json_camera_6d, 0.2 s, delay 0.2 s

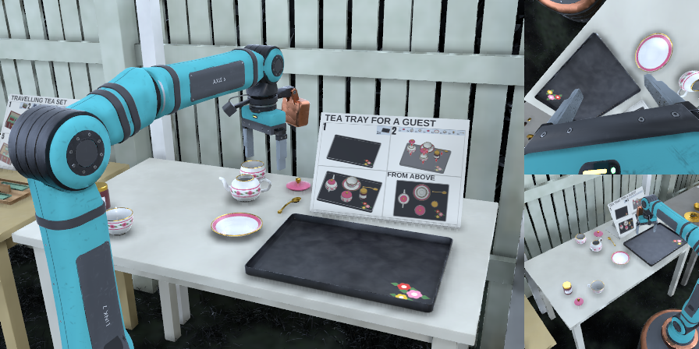R 7 -40 1362, 4 93 36, -62 -26 74, 110. Camera 720, -4 -93 -36
{"arm": {"position": [0.007, -0.040, 1.362], "rotation": [-0.784, 0.252, -0.567, -0.619, -0.264, 0.740], "gripper": 0.110}}

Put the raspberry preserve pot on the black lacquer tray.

{"arm": {"position": [-0.010, -0.041, 1.374], "rotation": [-0.762, 0.260, -0.593, -0.646, -0.254, 0.720], "gripper": 0.107}}
